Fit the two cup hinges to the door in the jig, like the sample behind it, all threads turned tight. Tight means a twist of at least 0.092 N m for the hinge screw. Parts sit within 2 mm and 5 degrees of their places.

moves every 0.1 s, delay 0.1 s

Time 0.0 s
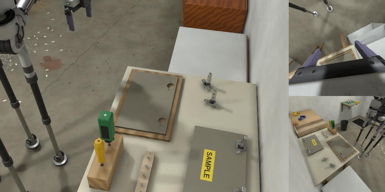C544 R431684550500600500547500588110e375667608

hold
B503501502
B512505508
B525511516
B537516524
B546520530
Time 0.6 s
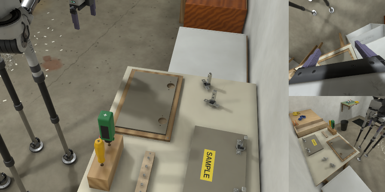C544 R438683554501600500544499590110e379667609

B552523535
B557526538
B558527539
B557526538
B553523536
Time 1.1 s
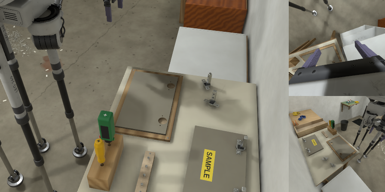C544 R469684570500600500532500595110e402667617

B546520532
B538517525
B527512518
B515506510
hold
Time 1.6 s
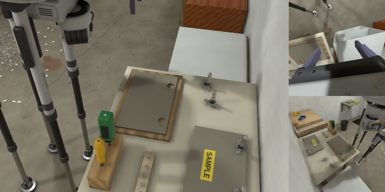C544 R489684585500600500523500597110e419667625

hold
hold
hold
hold
hold
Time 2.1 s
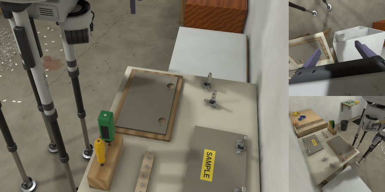C544 R489684585500600500522500597110e420667626

hold
R510503492500493500460e499481496
R522507484500485500460e501460490
R532510476500478500460e517456488
R540513470500473500500e532464490
R544514467500470499500e547478492
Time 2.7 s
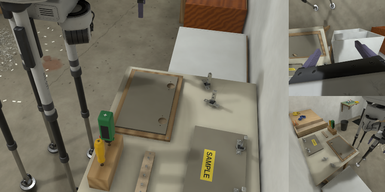C544 R496686579499600500503500600110e422655623

R545513467500469499460e553489493
R545513467500469499460e556494491
R545515466500469499470e557501489
R545516466500469499500e557505486
R545516466500469499500e556509484
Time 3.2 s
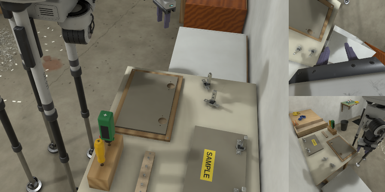C544 R520694561499600501449499586041e450648617

R544516467500469499500e554510481
R544517467499469499500
R545517467500469499500
R545517467500469499500e547512471
R544518466500469499500e546518470
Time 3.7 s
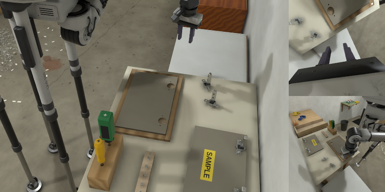C544 R543702544499600500411499545040e478650606

R543519467500469499500
R542519469500470499500
R538519471500472499500
R529518478500479499500
R520516485500486499500
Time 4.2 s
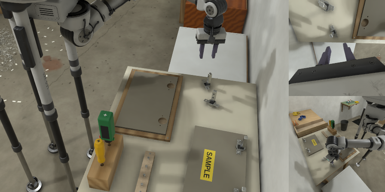C544 R565712527499600501400500491040e499656588

R510511492499492500500
R504507497
R502504499500499499500
hold
hold
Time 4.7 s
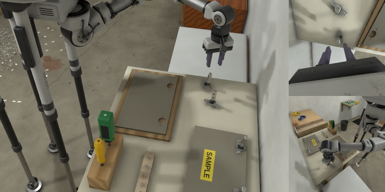C544 R571718523500600500403500477040e503659583

hold
hold
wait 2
R498512502
R496524503500501500500
R496530504
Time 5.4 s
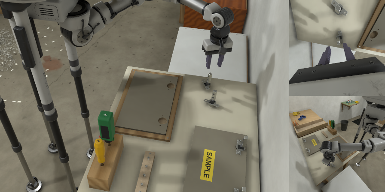C544 R570721523500600500403500478040e503660583

R496529503
R497527502
R499525501
R500523500
R500519500500501500500
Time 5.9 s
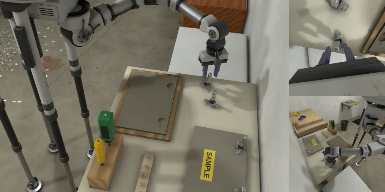C544 R569736524500600500402500478040e503666586

R500511500
hold
hold
R500499500500500500460
hold
hold
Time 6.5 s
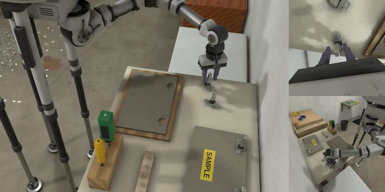C544 R569739524500600500402500479040e504669586

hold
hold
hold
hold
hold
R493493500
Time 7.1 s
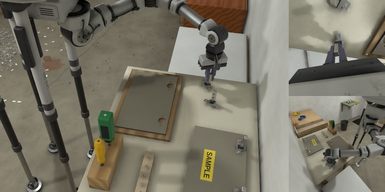C544 R569739524500600500402500479012e504669586

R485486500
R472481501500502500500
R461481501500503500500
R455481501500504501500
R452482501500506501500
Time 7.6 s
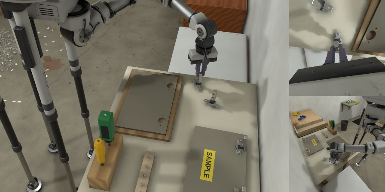C544 R555731524501600500402501482014e498663592

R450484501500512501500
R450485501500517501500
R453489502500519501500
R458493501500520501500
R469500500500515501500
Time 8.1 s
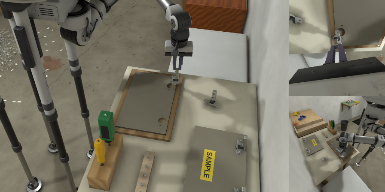C544 R530724525501600500400501508012e485657603

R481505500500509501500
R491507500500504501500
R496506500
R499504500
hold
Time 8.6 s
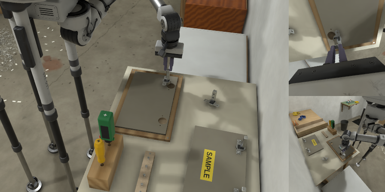C544 R523725525501600500402501521012e482657606

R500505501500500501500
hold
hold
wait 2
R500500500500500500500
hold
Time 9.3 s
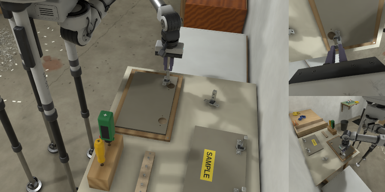C544 R523725525500600500402500521012e482658606

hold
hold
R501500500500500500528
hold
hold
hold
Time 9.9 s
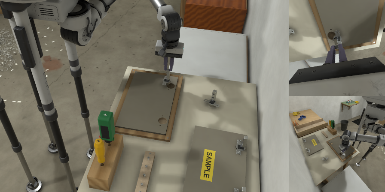C544 R523725525500600500402500521012e482658606

hold
hold
hold
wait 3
R501510497500499501500
R502520494500498501500
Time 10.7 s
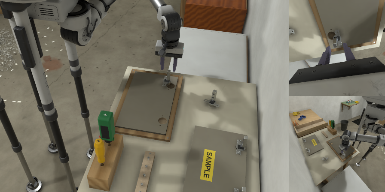C544 R523725525500600500402501521040e482658606

R502523495
R501518498
R500510500
hold
hold
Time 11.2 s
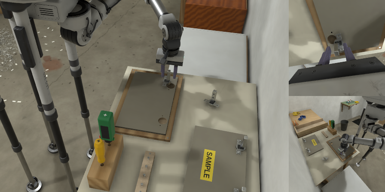C544 R523734524499600500402499519040e485662605

R500500500500499500460
hold
hold
hold
hold
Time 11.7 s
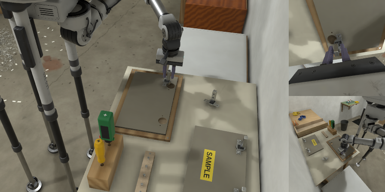C544 R523735524499600500402500518016e485662605

hold
hold
hold
R500491500500501500500
R500482500
R501477503500501500500
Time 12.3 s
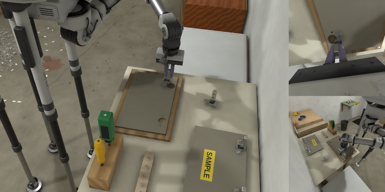C544 R524732524500600500402500519012e485661605

R502479506500502500500
R504488508
R504498508
R503503506
R501504502
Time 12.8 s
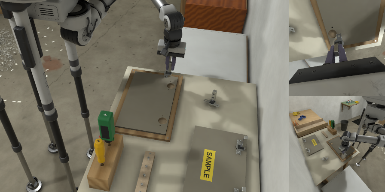C544 R525726527500600500402500521012e482658606

hold
R500501500
hold
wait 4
R503504492
R506509484501501500500
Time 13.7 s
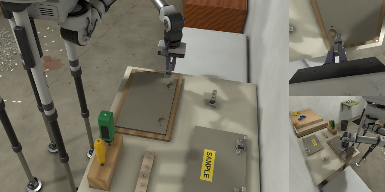C544 R525727527500600500402500521012e482659606

R507512482
R506512484
R504511489
R502511494
R501511498
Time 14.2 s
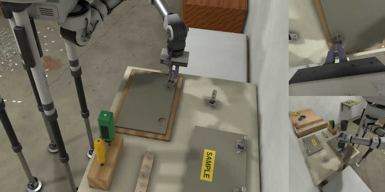C544 R528732519499600501402499522012e490661600

R500510500
R499508500
R500507500
R500504500500501500500
R500502500
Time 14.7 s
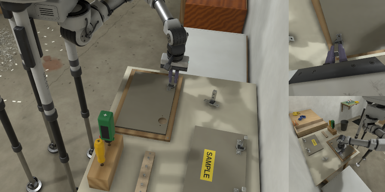C544 R528737519500600500402499522012e491663600

hold
hold
R500500500
hold
hold
hold
R500500500500500500526
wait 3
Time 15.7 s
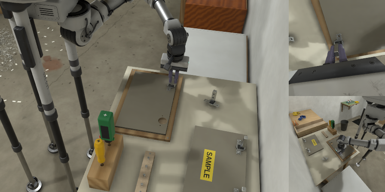C544 R528737519500600500403499522018e491663600

hold
hold
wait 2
R500489500
R500477500500499500500
R502469499500493500500
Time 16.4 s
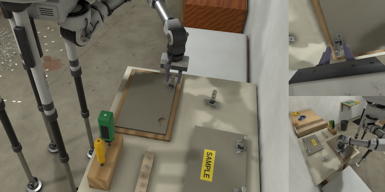C544 R528736519500600500403499522038e491663600

R505467497500486500500
R515465492500479500500
R525466486500475500500e513490482
R534471481500473500500e522501476
R540479479500472500500
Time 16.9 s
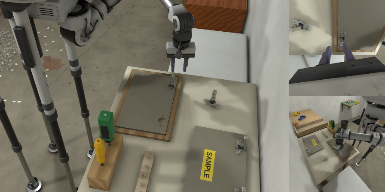C544 R534718516500600500400500494038e492654595

R543489477500472500500
R544498477500472499500
R544509478500472499500
R542517479500472499500
R536523483500474499500
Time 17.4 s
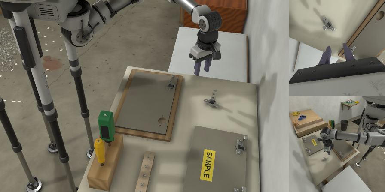C544 R557713503499600500417499445038e505654577

R527525487501477499500
R517522492500483499500
R509517496500490499500
R504512499500495500500
R501508500500498500500
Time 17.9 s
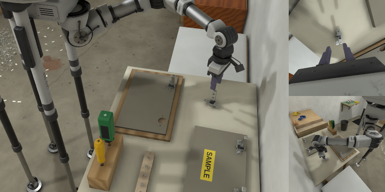C544 R569724497500600500442500418038e511660566

R500504500
hold
hold
hold
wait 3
R500509499
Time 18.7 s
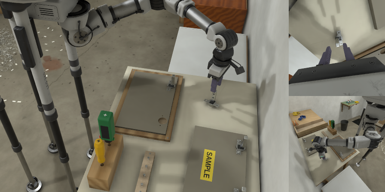C544 R570726497500600500444500417038e512661566

R499517499500501500500
R499522499
R500522500
R500520500
R500516500
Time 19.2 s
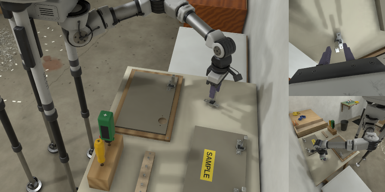C544 R569736497500600500443500418038e513665566

R500510499
hold
hold
R500499500500500500462
hold
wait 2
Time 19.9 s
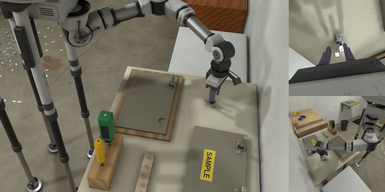C544 R569739496500600500443500418038e513667566

hold
hold
hold
hold
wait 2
R494491498500503500500
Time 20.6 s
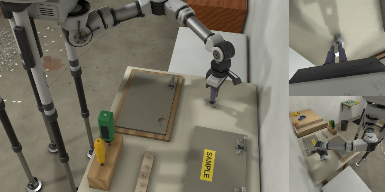C544 R569739496500600500443500418012e513667566

R486483495500507500500
R472480489500515500500
R460482484500523500500
R453486481500527500500
R451490481500529500500
